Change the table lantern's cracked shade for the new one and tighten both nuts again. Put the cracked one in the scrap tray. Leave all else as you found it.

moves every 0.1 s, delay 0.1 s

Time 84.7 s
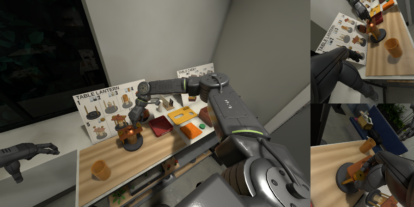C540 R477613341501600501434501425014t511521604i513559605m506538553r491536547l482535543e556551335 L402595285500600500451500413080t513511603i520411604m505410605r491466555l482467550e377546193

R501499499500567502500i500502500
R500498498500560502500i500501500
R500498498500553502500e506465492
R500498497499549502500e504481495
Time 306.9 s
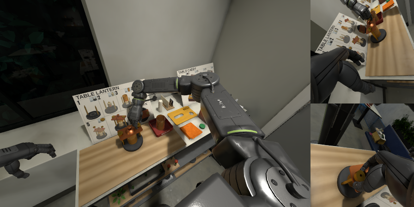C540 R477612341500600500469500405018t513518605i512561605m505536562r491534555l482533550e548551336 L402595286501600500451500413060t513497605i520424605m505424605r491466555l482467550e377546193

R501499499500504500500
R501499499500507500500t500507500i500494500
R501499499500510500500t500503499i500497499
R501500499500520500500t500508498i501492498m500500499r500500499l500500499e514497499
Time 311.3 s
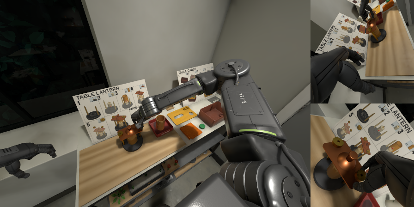C540 R477613340503600499417503556019t512517605i512561605m506536559r492535550l481534547e564539332 L402596286501600500451500413060t513497605i520424605m505424605r491466555l482467550e377546193

R500498502500446503500r500498503
R499498502500448503500l501500501
R499497502499447502500r500500502l501499502
R500498500499443502500l500500501
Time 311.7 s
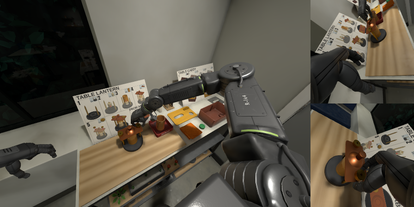C540 R478614341502600501400502497018t512517605i512561605m506536561r492533554l482534548e568541331 L402596286501600500451500413060t513497605i520424605m505424605r491466555l482467550e377546194

R500498499498438502500l500500501e475528510
R500499498498434502500l500500501
R500499498499434501500
R499499498499441501500e452511508
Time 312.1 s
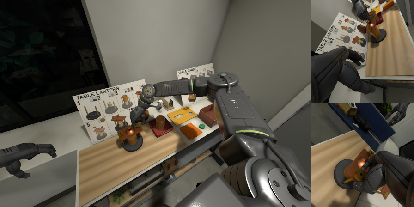C540 R478613341501600501424501435019t512517605i512561605m506536561r492533555l482533550e562550334 L402596286501600500451500413060t513497605i520424605m505424605r491466555l482467550e377546193

R500499499499452500500e456500505
R500499499499468500500r500500501
Rm500500501
hold
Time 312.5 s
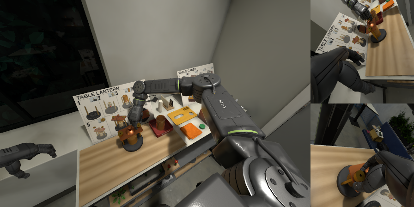C540 R477613341500600499466499406018t512517605i512560605m506536561r492533555l482533550e549552336 L402596286501600500451500413060t513497605i520424605m505424605r491466555l482467550e377546193

hold
hold
R501499500501500500500
Rt500506500i500495500
R501499499501502500500
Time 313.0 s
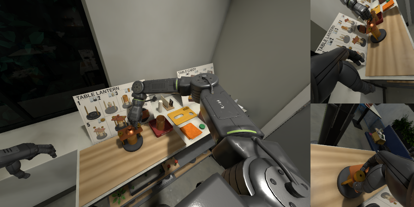C540 R477613341500600500469500405018t512517605i512560605m506536562r492533555l482533550e547552336 L402596286501600500451500413060t513497605i520424605m505424605r491466555l482467550e377546193

R502500499500505500500t500505500i500494500
R502500499500508500500t500505500i500499500
R502500500500515500500t501504499i501495499e511497499
R501500500500525500500t502509497i502490497m500500498r500501498l501500498
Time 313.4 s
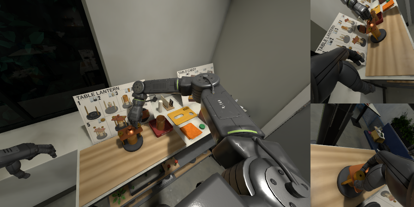C540 R477613341500600500465500406012t512522605i512558606m506536562r492533555l482533550e549552336 L402596286501600500451500413060t513497605i520424605m505424605r491466555l482467550e377546194

R501500500500539500500t502513496i502484496m500500497r500500497
R502500500500552500500e539488493
R502499500501563501500i502486496m500500497r500500498l500500498
R502499500501568501500r500500498l500500498
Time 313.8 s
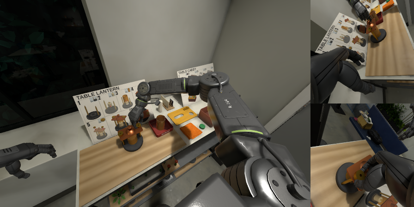C540 R477613341501600500434501425010t512523604i512556606m506536560r492534553l483533548e557550335 L402596286501600500451500413060t513497605i520424605m505424605r491466555l482467550e377546194

R502499500500566502500m500500497r500500498e522461488
R501499499500557502500r500500498l500500498
R502499499500548502500e490450490
R502499498500542501500m500500497r500500498l500501498e492468493
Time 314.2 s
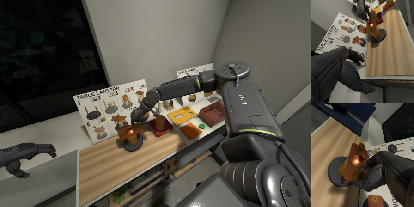C540 R477613342502600501401502489010t513524604i513557606m506536556r492533551l482533546e565538331 L402596286501600500451500413060t513497605i520424605m505424605r491466555l482467550e377546194

R502500497499545501500e505505500
R501500498500553501500e511533506
R502499500501562502500t503511497m500501499r500501499l500501499
R502498502502568502500
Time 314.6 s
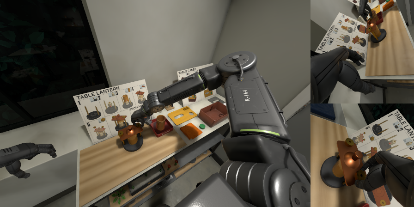C540 R478613340503600499411503545010t510524604i513557606m506536553r492533549l482534544e566538331 L402596286501600500451500413060t513497605i520424605m505424605r491466555l482467550e377546193

R501498501502571502500e460511511
R500499500502572501500e439491508
R500499499502571500500m500501500r499501499l500500499e425472501
R501499499502571499500e416459491
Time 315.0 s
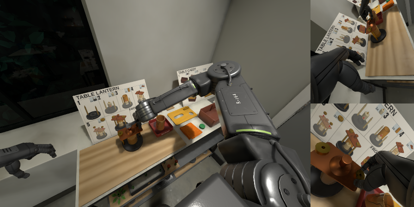C540 R477613341500600498460501592011t514524604i513556605m506537553r492534548l482535543e556540334 L402596286501600500451500413060t513497605i520424605m505424605r491466555l482467550e377546194

R502499500502571498500e415456481
R502498500501572498500e419461474
R502498499501566498500e432472474
R501498499501555499500e448483477
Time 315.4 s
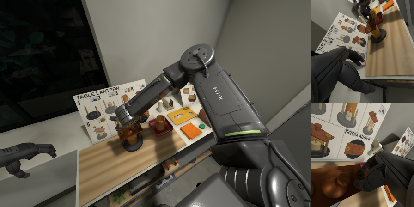C540 R478613341500600499537501593012t513522604i513555605m506538553r491535547l482535543e531527330 L402596286501600500451500413060t513497605i520424605m505424605r491466555l482467550e377546194

R501498499501538499500t502514496i501488496r500501500e466491484
R501498499500522500500
hold
R502499499
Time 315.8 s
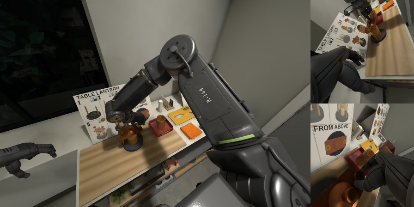C540 R478613341500600501577500564012t512522604i513555605m506538553r491536547l482535542e518522324 L402596286501600500451500413060t513497605i520424605m505424605r491466555l482467550e377546194

hold
hold
R501499499500493499500t502510498i501492498
R501499499500484499500t500503500i500497500
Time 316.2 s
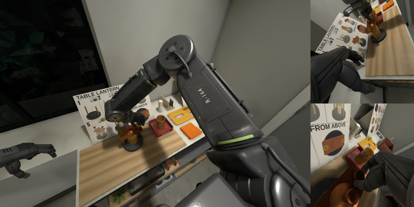C540 R478613341500600500579500562012t513522604i513555605m506538553r491536547l482535542e518522323 L402596286501600500451500413060t513497605i520424605m505424605r491466555l482467550e377546194

R502499499500466500500t500499500i500501500
R502499500500451500500t499498500e521485500
R502499499500440500500t499498500i500502500
R502500498499435500500t499498500i500502500e549500513
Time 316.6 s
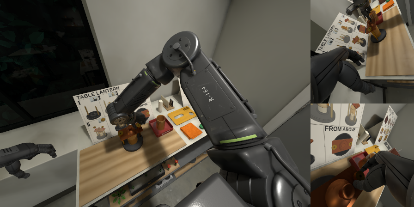C540 R478613341500600500557499582014t513520605i512557605m506538553r491536547l482535542e521520324 L402596286501600500451500413060t513497605i520424605m505424605r491466555l482467550e377546194

R502500497499433500500t499498500i500503500e570522524
R501500498499433501500e586541528
R502499500500433501500m500500501r500500501l500500501e591553522
R502499501500433501500e587556512
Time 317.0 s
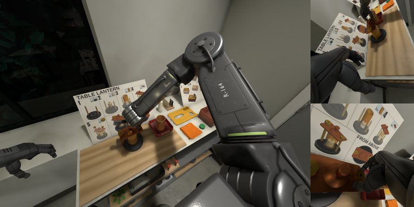C540 R477613341501600499487501599018t512518605i512560605m506538553r491536547l482535542e540523329 L402596286501600500451500413060t513497605i520424605m505424605r491466555l482467550e377546194

R503499501501433501500m500499502e576550502
R503499501500434502500m500499503r500499502l500500501e558537496
R503499501500438502500m500499504r500498503l501498503e538519494
R502499501500442502500m500500505r500499502l500499503
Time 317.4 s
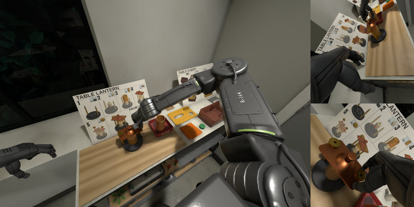C540 R477613340503600499422503563019t512517605i512560605m506537555r491536549l481535544e564539331 L402596286501600500451500413060t513497605i520424605m505424605r491466555l482467550e377546193

R500499502500446503500r500500502
R499498502500448503500m500500502r500500502l500500501
R499497501499447502500l501500501
R500498500499443502500r500500502e485531509
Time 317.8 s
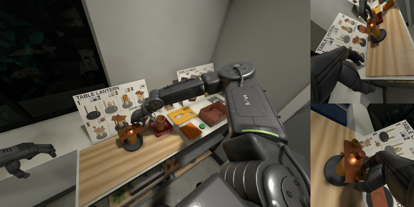C540 R478613341502600501400502505019t512517605i512561605m506537560r492534552l481534547e568541331 L402596286501600500451500413060t513497605i520424605m505424605r491466555l482467550e377546194

R500498499498438501500m499500501l500500501
R500499499498434502500e462522511
R500499498498434501500m500500501r500500501
R500499498499441501500l500500501e452508508
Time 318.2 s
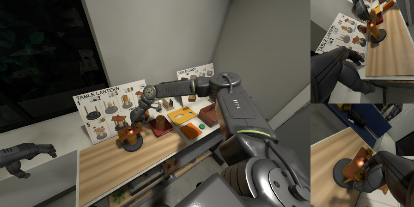C540 R478614341502600501418502442019t512517605i512561605m505537561r492534553l482534548e562551334 L402596286501600500451500413060t513497605i520424605m505424605r491466555l482467550e377546193

R500499498499451501500e456500505
R500499499500468500500m500500501r500499501
R501499499500483500500
hold
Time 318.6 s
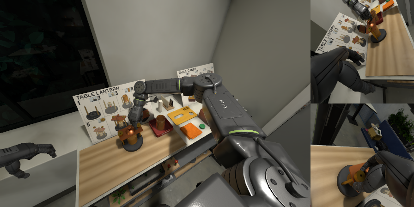C540 R478613341500600500464499407019t512517605i512561605m506537561r492534554l481534549e549552336 L402596286501600500451500413060t513497605i520424605m505424605r491466555l482467550e377546193

Rl501499501
hold
hold
R501500500501502500500t500506500i500495500
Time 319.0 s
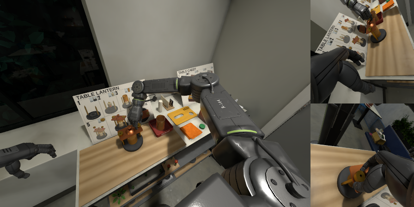C540 R477613341500600500469500405019t512517605i512561605m506537562r492533555l482533550e547551336 L402596286501600500451500413060t513497605i520424605m505424605r491466555l482467550e377546193

R501499500501504500500
R501499500500507500500t500506500i500495500
R501499500500511500500t500501500i500498500
R501500500500521500500t501506498i501492498e514497499
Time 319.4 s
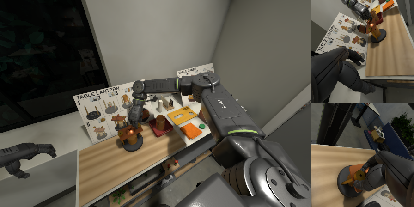C540 R477613341500600500465500406013t512522605i512559606m506537562r492533555l482533550e548551336 L402596286501600500451500413060t513497605i520424605m505424605r491466555l482467550e377546194

R501500499500532500500t502511497i502487497m500500497r500500498l500500498
R502500499500547500500t502513496i503485495
R502499499501559500500i502486496r500500497l501500498e543484491
R502499500501567501500t502513497i501486496m500500497l501501498
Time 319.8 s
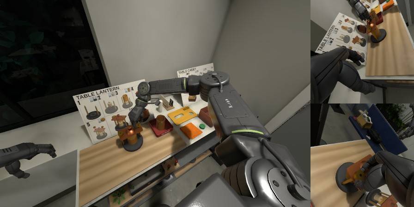C540 R478613341501600501433501426010t512524604i514557605m506537559r492533553l482533548e556550335 L402596286501600500451500413060t513497605i520424605m505424605r491466555l482467550e377546193

R502499500501569501500r500500498e527462488
R501499499500561503500t503512497m500500497r500500498l500500498
R501499499500551503500m500500497r500500498l500500498
R501499498499543502500e489458491
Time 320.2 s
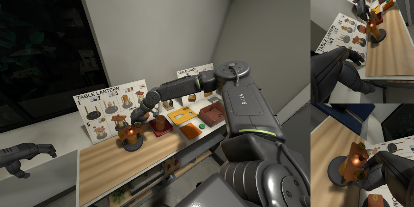C540 R477614342502600501400502490010t513524604i512557605m506537556r492533551l482534546e565540332 L402596286501600500451500413060t513497605i520424605m505424605r491466555l482467550e377546194

R502499497499543501500t501512497m500500498r500501498l500500498e498488497
R501500497499549501500e510525504
R501499499501558501500e507540509
R502498501502566502500m500501499r500501499l500501499
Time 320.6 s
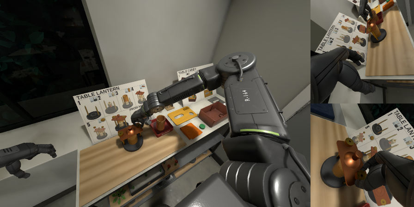C540 R478614340503600499408503539010t511525604i512557605m506537554r492534549l482534543e565533330 L402596286501600500451500413060t513497605i520424605m505424605r491466555l482467550e377546194

R502498502503570502500e468517511
R501498500502572501500e449500510
R500499500502572500500e430478504
R501499500502571500500r499501499l500501500e420463495
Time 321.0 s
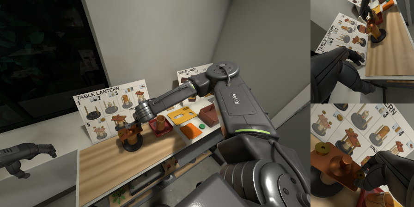C540 R477614341500600498461502592010t513524605i512557605m506538553r492535548l482535543e558541334 L402596286501600500451500413060t513497605i520424605m505424605r491466555l482467550e377546194

R502499500502571499500e414455484
R502498500502572499500e417458476
R502498500501569499500e427467473
R502498499501559499500e443479476
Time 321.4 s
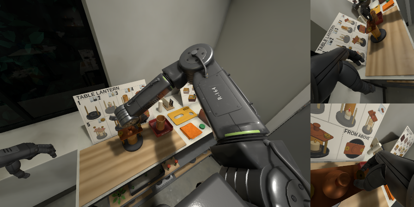C540 R478614341500600499539501592011t513523605i512556605m506538553r491536547l482535543e533528331 L402596286501600500451500413060t513497605i520424605m505424605r491466555l482467550e377546194

R502498499501545499500e459488481
R502498499501527500500
hold
R502499499500504500500
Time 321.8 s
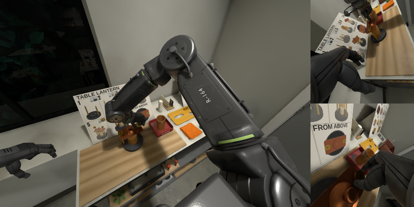C540 R478613341500600500577500563011t513523605i512555605m506538553r491536547l482536543e519523324 L402596286501600500451500413060t513497605i520424605m505424605r491466555l482467550e378546194

hold
hold
R501499499500493500500i502489497
R502499499500484500500t500506499i501495499
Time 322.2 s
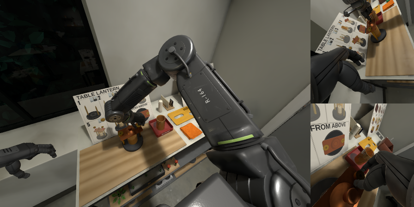C540 R478613341500600500578500562011t513523605i512555605m506538553r491536547l482536543e518523323 L402596286501600500451500413060t513497605i520424605m505424605r491466555l482467550e377546193

R502499500500467500500t500499500i499500500
R502499500500451500500i500501500e520485499
R502499500500440500500t499498500i500501500
R502500498499435500500t499499500i500502500e549500513
